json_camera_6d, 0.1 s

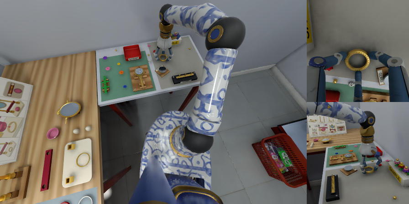R 66 -306 739, 1 40 92, -8 91 -40, 57, tips 0 -37 146, 31 18 147, -31 19 146. Camera 579, 0 -39 -92
{"arm": {"position": [0.066, -0.306, 0.739], "rotation": [0.997, 0.070, -0.039, -0.080, 0.915, -0.396], "gripper": 0.057, "thumb": [0.000, -0.037, 0.146], "index": [0.031, 0.018, 0.147], "middle": [-0.031, 0.019, 0.146]}}

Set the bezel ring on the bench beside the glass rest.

{"arm": {"position": [0.066, -0.315, 0.719], "rotation": [0.997, 0.070, -0.038, -0.080, 0.915, -0.396], "gripper": 0.069, "thumb": [0.000, -0.045, 0.147], "index": [0.039, 0.022, 0.147], "middle": [-0.038, 0.022, 0.146]}}
